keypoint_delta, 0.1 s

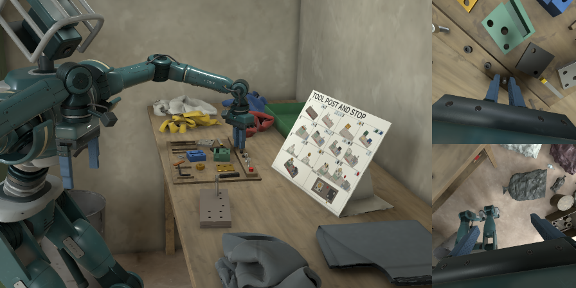R -290 460 1147, 0 100 0, -25 0 -97, 110. L 89 678 1973, 1 100 0, -61 1 79, 19. Base. Camera 1519, 0 32 95, 100 0 0

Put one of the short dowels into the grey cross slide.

L500500500512500485488500515 B500500500
